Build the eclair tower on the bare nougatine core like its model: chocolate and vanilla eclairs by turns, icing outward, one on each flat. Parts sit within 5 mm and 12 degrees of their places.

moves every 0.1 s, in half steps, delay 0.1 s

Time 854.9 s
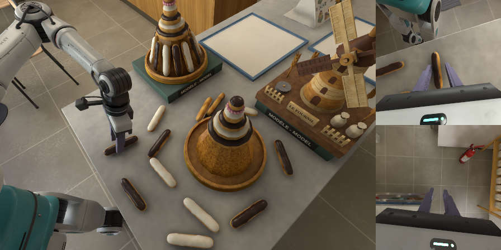C558 R502577160514597478416500446032e429529138 L431649326471594482449500586044e392571383

L494496506
L496492505
L498484501
L501470497
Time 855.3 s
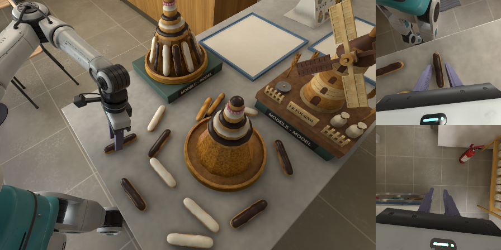C558 R502577160514597478416500446032e429529138 L430646327471594483449500586044e390571383

L502460496
L503462498
L501470497
L502482499
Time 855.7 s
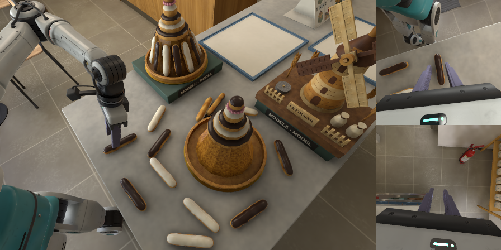C558 R502577160514597478416500446032e429529138 L430639326471594483449500586044e390570383

L500494500
hold
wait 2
L500484500
L503466501500496500500
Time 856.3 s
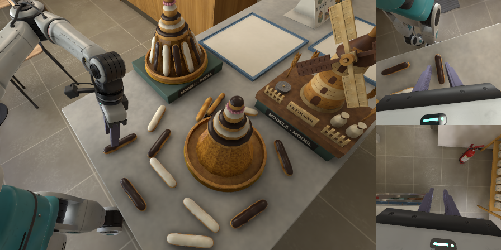C558 R502577160514597478416500446032e429529138 L430638326471594483449500586044e390570383

L519464504500480500500
L539472508503462501491
L553484511503446501500
L564494513502434499500
